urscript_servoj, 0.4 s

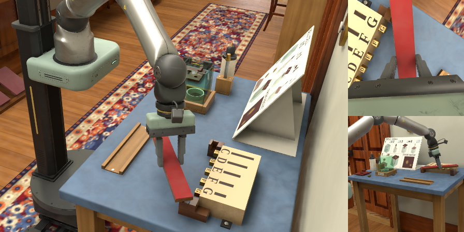R joints 34 51 -6 66 1 49 17, 599 -442 883, 15 -21 -97, -81 -58 0, 41. Torso joints 468. Camera 829 -1149 1493, -26 80 -54, 93 35 7
servoj([0.5888, 0.8935, -0.1081, 1.1501, 0.0134, 0.8517, 0.2977])
rq_move(160)
set_torso([0.468])

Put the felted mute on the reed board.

servoj([0.3778, 1.0401, -0.3075, 0.9005, 0.0538, 1.0755, 0.9478])
rq_move(252)
